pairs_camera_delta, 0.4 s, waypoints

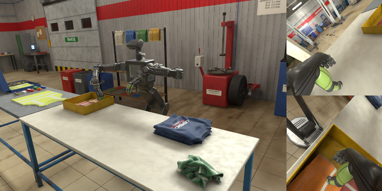R -464 55 2274, -22 83 51, 72 49 -49, 55, tips 15 12 124, 21 82 125, 4 82 125, -12 82 122, -28 85 110. L -95 -23 1827, -8 97 22, 87 -4 50, 60, tips 15 -9 124, 21 -85 126, 4 -85 125, -13 -84 121, -28 -87 109. Base. Camera 729, -6 -96 -29

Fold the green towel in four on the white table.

R: position x=-28 y=-139 z=-42 rotation rx=-11.5 ry=+13.3 rz=-8.5 grip=-1 thumb thumb_x=+0 thumb_y=+0 thumb_z=+0 index index_x=+0 index_y=+1 index_z=+0 middle middle_x=+0 middle_y=+0 middle_z=+0 ring ring_x=+0 ring_y=+0 ring_z=+0 little little_x=-1 little_y=-1 little_z=+0 | L: position x=+0 y=+0 z=+0 grip=-1 thumb thumb_x=+0 thumb_y=+0 thumb_z=+0 index index_x=+0 index_y=+0 index_z=-1 middle middle_x=+0 middle_y=+0 middle_z=+0 ring ring_x=+0 ring_y=+0 ring_z=+0 little little_x=+0 little_y=+0 little_z=+0 | base forward=+0 left=+0 turn_left=+0.0
